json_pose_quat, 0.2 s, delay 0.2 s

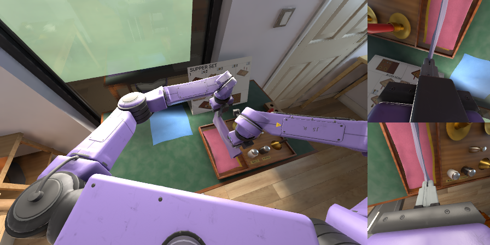R 366 -189 167, 8 -15 -99, 45 -88 17, 2. L 525 -107 166, 8 -16 -98, -45 88 -18, 2. Base. Head 10 58. Camera 118 12 688, 52 9 -85, 17 -99 0
{"right": {"position": [0.366, -0.189, 0.167], "rotation": [0.082, 0.969, 0.234, 0.019], "gripper": 0.002}, "left": {"position": [0.525, -0.107, 0.166], "rotation": [0.021, -0.233, 0.968, -0.086], "gripper": 0.002}, "base": [0.000, 0.000, 0.000], "head": [0.172, 1.011]}

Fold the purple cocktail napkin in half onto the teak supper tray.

{"right": {"position": [0.346, -0.235, 0.165], "rotation": [0.109, 0.970, 0.216, 0.022], "gripper": 0.003}, "left": {"position": [0.508, -0.160, 0.165], "rotation": [0.024, -0.216, 0.970, -0.111], "gripper": 0.003}, "head": [0.171, 1.011]}
